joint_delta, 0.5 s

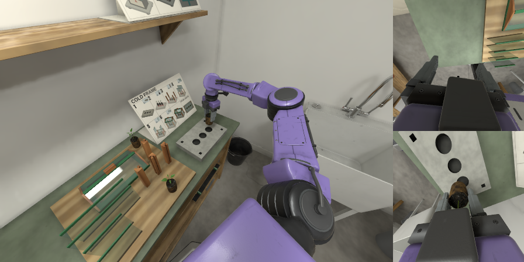R joints 111 58 54 67 -44 -94 -57, 568 -484 161, 0 0 -100, 100 -2 0, 44. L joints 170 79 38 103 -12 -148 82, 400 441 380, 0 0 -100, 0 -100 0, 94. Torso joints 828. Base. Head -37 46. Camera 115 -49 685, 56 -42 -72, -60 -80 0

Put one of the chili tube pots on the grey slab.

R392458521405483585253494 L501501499500501499501500 B500500500
